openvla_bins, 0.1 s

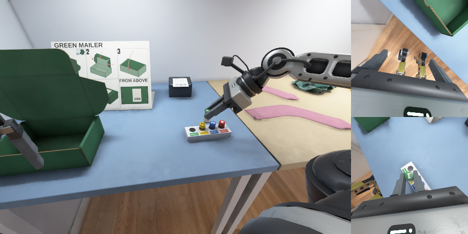R 106 -14 451, -64 53 56, 23 -56 80, 21. L -295 99 224, 0 82 57, 81 -34 48, 110. Base. Head -36 35. Camera 351, 0 -82 -57

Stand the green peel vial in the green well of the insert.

116 127 132 128 128 128 30 128 128 128 128 128 128 255 128 128 128 128 128
